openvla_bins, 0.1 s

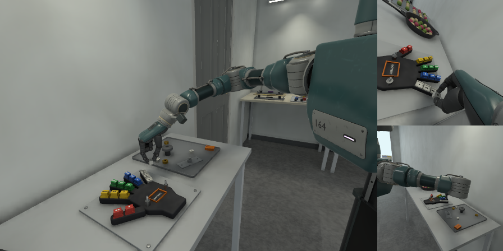R -141 123 678, -4 96 29, -92 8 -38, 2, tips 15 35 124, 16 59 125, 7 44 63, -10 40 57, -21 41 52. Base. Camera 407, -3 -95 -31

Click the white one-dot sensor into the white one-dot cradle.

128 134 117 128 120 125 0 128 128 128 128 128 128 128 128 128 128 128 128 128 128 128 128 128 128
